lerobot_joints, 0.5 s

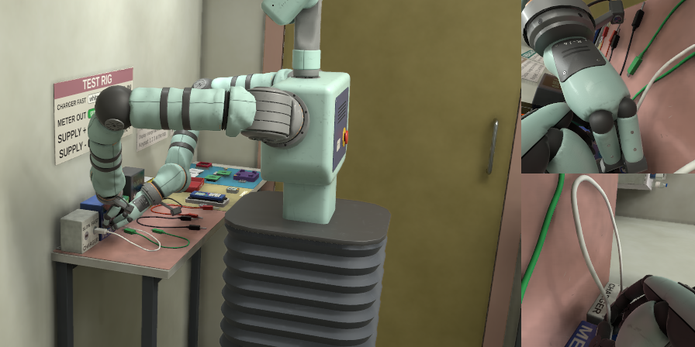R joints 84 27 -116 98 -2 -48 70, 478 28 37, 76 0 -64, 0 100 0, 0, tips 17 33 89, 16 47 89, 5 36 57. L joints 90 36 -119 88 21 2 45, 487 26 38, 33 -7 -94, 1 100 -7, 3, tips 13 -28 90, 16 -49 92, 5 -38 53. Torso joints 335. Base. Camera -278 1605 651, 22 -94 -25, -97 -24 6
{"right_j1.pos": 83.9, "right_j2.pos": 27.4, "right_j3.pos": -116.0, "right_j4.pos": 98.1, "right_j5.pos": -2.0, "right_j6.pos": -47.6, "right_j7.pos": 70.4, "right_grip.pos": 0, "right_thumb_x.pos": 17.1, "right_thumb_y.pos": 32.7, "right_thumb_z.pos": 88.6, "right_index_x.pos": 16.1, "right_index_y.pos": 47.4, "right_index_z.pos": 89.3, "right_middle_x.pos": 5.4, "right_middle_y.pos": 36.5, "right_middle_z.pos": 56.7, "left_j1.pos": 90.2, "left_j2.pos": 35.7, "left_j3.pos": -119.3, "left_j4.pos": 88.2, "left_j5.pos": 20.8, "left_j6.pos": 2.1, "left_j7.pos": 45.1, "left_grip.pos": 4, "left_thumb_x.pos": 12.8, "left_thumb_y.pos": -28.0, "left_thumb_z.pos": 90.4, "left_index_x.pos": 15.9, "left_index_y.pos": -48.9, "left_index_z.pos": 92.5, "left_middle_x.pos": 5.5, "left_middle_y.pos": -38.2, "left_middle_z.pos": 52.9, "t1.pos": 334.7, "forward.pos": 0.0, "left.pos": 0.0, "turn_left.pos": 0.0}

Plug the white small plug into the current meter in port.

{"right_j1.pos": 83.6, "right_j2.pos": 27.5, "right_j3.pos": -115.7, "right_j4.pos": 99.0, "right_j5.pos": -0.9, "right_j6.pos": -49.3, "right_j7.pos": 69.9, "right_grip.pos": 4, "right_thumb_x.pos": 14.7, "right_thumb_y.pos": 26.6, "right_thumb_z.pos": 90.8, "right_index_x.pos": 14.8, "right_index_y.pos": 52.3, "right_index_z.pos": 91.5, "right_middle_x.pos": 5.5, "right_middle_y.pos": 37.5, "right_middle_z.pos": 59.6, "left_j1.pos": 90.3, "left_j2.pos": 35.6, "left_j3.pos": -119.4, "left_j4.pos": 87.9, "left_j5.pos": 20.7, "left_j6.pos": 2.5, "left_j7.pos": 45.1, "left_grip.pos": 0, "left_thumb_x.pos": 14.8, "left_thumb_y.pos": -41.3, "left_thumb_z.pos": 83.4, "left_index_x.pos": 18.2, "left_index_y.pos": -35.2, "left_index_z.pos": 83.5, "left_middle_x.pos": 5.5, "left_middle_y.pos": -38.2, "left_middle_z.pos": 53.1, "t1.pos": 334.8, "forward.pos": 0.0, "left.pos": 0.0, "turn_left.pos": 0.0}
